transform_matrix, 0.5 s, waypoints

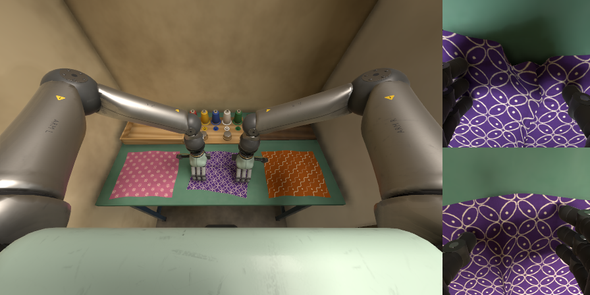R 439 -102 830, -2 1 -100, -100 5 2, 85, tips 0 -52 145, 23 51 147, 0 51 146, -23 51 147. L 456 101 817, -1 -1 -100, 100 -4 -1, 99, tips 0 59 145, 23 -57 146, 0 -58 147, -23 -55 147. Base. Head 0 56. Camera 124 0 1498, 56 0 -83, 0 -100 0
right matrix: -0.052 -0.998 -0.017 0.439 -0.999 0.052 0.007 -0.102 -0.007 0.017 -1.000 0.830; gripper: 0.085; thumb: 0.000 -0.052 0.145; index: 0.023 0.051 0.147; middle: 0.000 0.051 0.146; ring: -0.023 0.051 0.147
left matrix: 0.042 0.999 -0.009 0.456 0.999 -0.042 -0.007 0.101 -0.008 -0.009 -1.000 0.817; gripper: 0.099; thumb: 0.000 0.059 0.145; index: 0.023 -0.057 0.146; middle: 0.000 -0.058 0.147; ring: -0.023 -0.055 0.147
base: 0.000 0.000 0.000
head: 0.001 0.977

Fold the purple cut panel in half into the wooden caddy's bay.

right matrix: -0.053 -0.998 -0.017 0.440 -0.999 0.052 0.008 -0.102 -0.007 0.017 -1.000 0.830; gripper: 0.086; thumb: 0.000 -0.053 0.145
left matrix: 0.042 0.999 -0.012 0.456 0.999 -0.042 -0.007 0.102 -0.007 -0.011 -1.000 0.816; gripper: 0.106; thumb: 0.000 0.065 0.144; index: 0.023 -0.060 0.146; middle: 0.000 -0.059 0.146; ring: -0.023 -0.059 0.147
